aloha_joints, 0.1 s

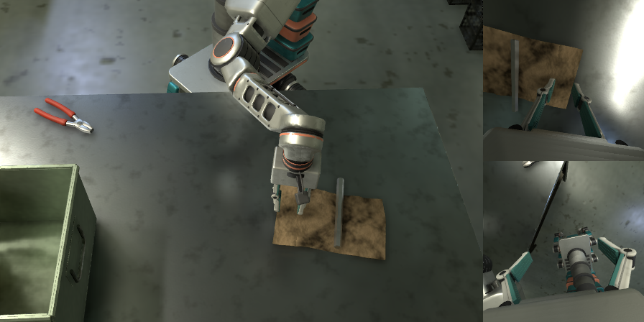R joints 116 3 -87 92 -103 115 -128, 415 56 278, 0 0 -100, 0 -100 0, 144. L joints 67 10 67 75 69 139 91, 490 688 44, 0 0 -100, 63 -78 0, 41. Torso joints 286. Camera 1023 1064 1083, -42 -42 -81, -73 68 2
[1.174, 0.177, 1.165, 1.315, 1.196, 2.418, 1.581, 0.29, 2.028, 0.056, -1.511, 1.599, -1.801, 2.005, -2.236, 1.00, 0.286]

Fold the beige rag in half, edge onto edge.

[1.163, 0.177, 1.166, 1.317, 1.210, 2.414, 1.585, 0.29, 2.028, 0.056, -1.511, 1.599, -1.801, 2.005, -2.236, 1.00, 0.286]
